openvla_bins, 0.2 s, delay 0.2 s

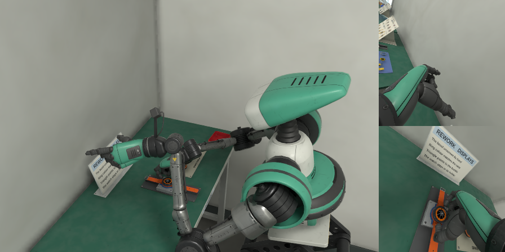R -88 228 1515, -2 85 53, -85 -29 44, 34, tips 15 13 109, 15 80 110, 6 43 74, -10 41 65, -21 39 60. L -258 59 1125, -74 -9 67, 65 -39 66, 72, tips 15 12 123, 15 -106 124, 6 -44 75, -10 -40 66, -22 -40 60. Base. Camera 1048, 1 -84 -54

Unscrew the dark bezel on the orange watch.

128 130 126 126 157 147 90 128 128 128 128 128 128 128 128 128 128 128 128 128 128 128 128 128 128 128 128 128 190 128 128 128 128 128 128 128 128 128 128 128 128 128 128 128 128 128 128
